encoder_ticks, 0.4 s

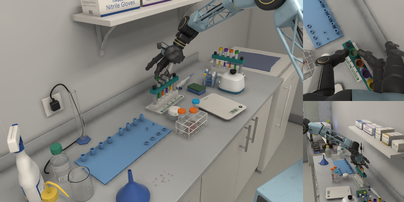R joints 7 37 7 82 35 57 -9, 862 112 1078, 16 54 -82, 97 -22 4, 22, tips 0 -24 175, 30 99 175, 0 21 178, -30 96 176. Torso joints 479. Base. Camera -106 710 1592, 76 -43 -50, -52 -85 -5
2132,2470,2127,2983,2452,2697,1946,22,0,-24,175,30,99,175,0,21,178,-30,96,176,479,0,0,2048

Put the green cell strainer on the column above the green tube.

2122,2443,2116,2970,2429,2730,1981,38,0,-32,175,30,115,165,0,30,178,-30,114,166,480,0,0,2048
